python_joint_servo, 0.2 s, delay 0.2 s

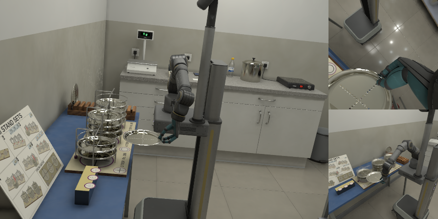R joints -81 46 14 71 -28 65 -79, 144 499 962, 80 5 -60, -60 -1 -80, 0, tips 11 32 104, 16 44 105, 3 44 105. Torso joints 584. Base. Camera 217 1877 1511, -5 -96 -29, -99 2 10
arm.servo_j([-1.422, 0.796, 0.240, 1.243, -0.497, 1.140, -1.378])
arm.gripper.move(0.000)
arm.move_thumb(0.011, 0.032, 0.104)
arm.move_index(0.016, 0.044, 0.105)
arm.move_middle(0.003, 0.044, 0.105)
torso.move(0.584)
base.move(0.000, 0.000, 0.000)

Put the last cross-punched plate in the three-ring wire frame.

arm.servo_j([-1.263, 0.823, 0.226, 1.196, -0.493, 1.093, -1.538])
arm.move_thumb(0.012, 0.049, 0.097)
arm.move_index(0.016, 0.031, 0.100)
arm.move_middle(0.003, 0.040, 0.103)
